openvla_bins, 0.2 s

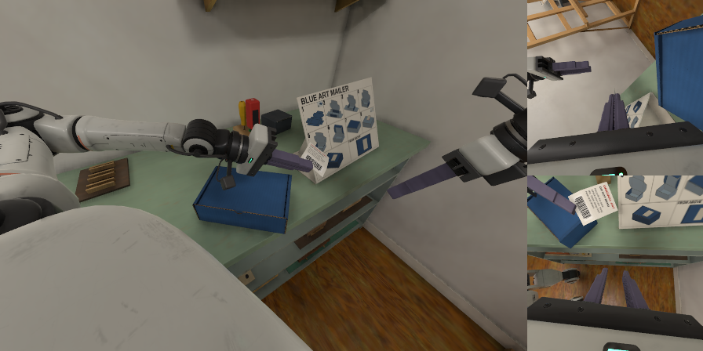R 307 31 391, -28 46 84, 89 -21 41, 36. L 109 -25 449, 91 19 36, -41 49 77, 0. Base. Head 39 42. Camera 457, 0 -74 -68

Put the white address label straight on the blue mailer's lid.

127 128 128 128 128 128 71 128 128 128 128 128 128 0 119 128 142 128 128
